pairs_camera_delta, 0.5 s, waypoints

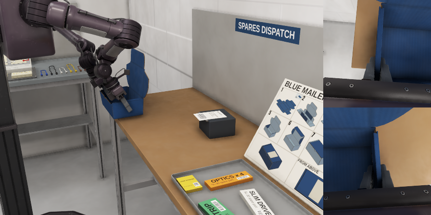R -151 5 1631, 51 80 31, 35 14 -93, 16. L -269 -65 1833, 45 78 44, 35 30 -89, 9. Base. Camera 1447, -3 -94 -34

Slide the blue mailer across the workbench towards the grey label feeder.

R: position x=+1 y=+0 z=+1 rotation rx=+9.0 ry=-1.1 rz=+3.3 grip=-9 | L: position x=+1 y=+1 z=-1 rotation rx=+0.2 ry=+0.2 rz=+0.3 grip=-5 | base forward=+0 left=+0 turn_left=+0.0
